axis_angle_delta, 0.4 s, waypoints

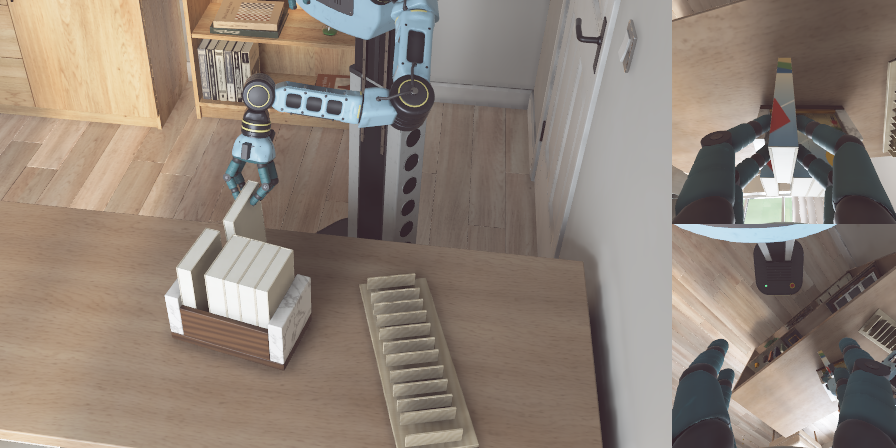R 283 45 506, 0 0 -100, 0 100 0, 112, tips 19 -66 131, 19 66 131, -19 66 131, -19 -66 131. L 547 260 206, 30 16 -94, -48 88 0, 17, tips 18 16 130, 19 -17 130, -19 -17 131, -19 16 130. Base. Camera 1308 1411 1299, -50 -57 -65, -76 65 0

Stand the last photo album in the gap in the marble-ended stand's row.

right position: 0.0 0.0 0.0
left position: 0.6 0.6 -0.1; rotation: 0.35 -0.94 -0.02 1.0; gripper: 0.3; thumb: 0.0 -2.1 -1.0; index: 0.0 3.3 -2.0; middle: 0.0 3.5 -2.1; ring: 0.0 -3.2 -1.8
base: 0.0 0.0 0.0
